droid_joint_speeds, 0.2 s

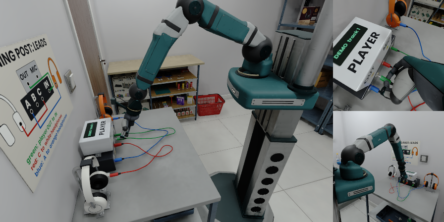R joints -18 56 93 11 104, 636 221 94, 20 68 -70, 27 -73 -63, 1, tips 19 33 107, 19 53 109, 6 45 63. Torso joints 809. Base. Camera 362 788 594, 10 -85 -51, -99 -9 -4

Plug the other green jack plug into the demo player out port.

[-0.03, 0.05, -0.10, 0.06, 0.02, 1.00, 0.000, 0.000, 0.000, 0.000, 0.000, 0.000, 0.000, 0.000, 0.000, 0.000, 0.000, 0.000, 0.00]
